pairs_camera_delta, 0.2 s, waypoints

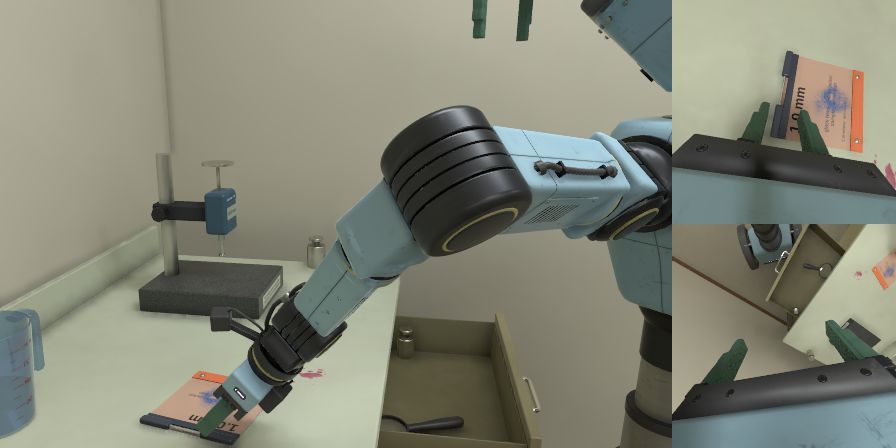R 297 -342 998, 0 97 26, -81 15 -57, 110. L -162 259 756, -62 67 41, 34 -24 91, 40. Camera 619, 0 -97 -26

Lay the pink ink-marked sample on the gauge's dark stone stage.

R: position x=+0 y=+0 z=+0 | L: position x=-3 y=+12 z=+3 rotation rx=+0.0 ry=-0.1 rz=+0.0
